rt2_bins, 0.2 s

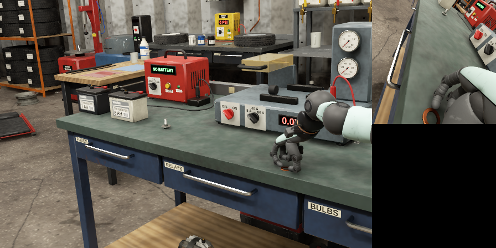R 434 -78 -3, 0 0 -100, 92 -40 0, 13, tips 16 26 108, 22 64 109, 5 44 72, -11 40 64, -27 37 58. Base. Camera -122 924 475, 65 -70 -28, -74 -67 -6

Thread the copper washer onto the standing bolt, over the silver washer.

0 128 128 128 128 128 128 255 128 129 128 128 127 128 128 128 126 128 128 126 128 128 127 128 128 128
